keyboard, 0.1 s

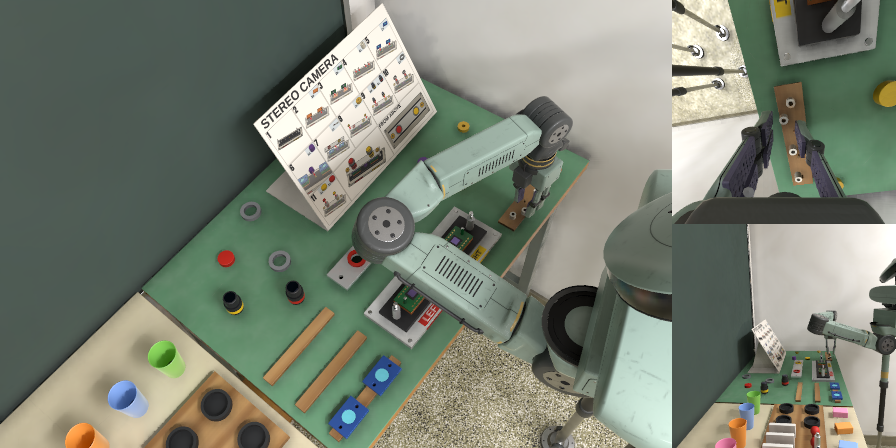R 273 1131 754, 0 100 0, -64 0 77, 28. Base. Camera 2007, -10 84 54, 99 11 0

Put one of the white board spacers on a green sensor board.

> f7
